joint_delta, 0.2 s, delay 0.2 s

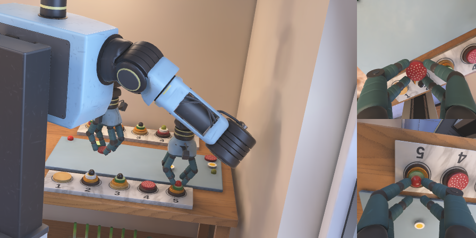R joints 24 56 -49 117 53 -87 -74, 373 -238 54, 0 0 -100, -55 84 0, 16, tips 19 -16 130, 19 16 131, -19 14 130, -19 -15 130. L joints 73 18 -100 112 -112 83 3, 320 -7 100, 1 0 -100, -7 -100 0, 23, tips 19 19 130, 19 -20 130, -19 -20 131, -19 19 131. Torso joints 826. Base. Camera -997 -836 804, 85 39 -35, 45 -88 13

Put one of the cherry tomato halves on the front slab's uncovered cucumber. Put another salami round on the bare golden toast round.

R500500500500499501500485t500501500i500498500m500500500r500500500 L513541454597477482362497t500499501i500502499m500502499r500498500 B500500500
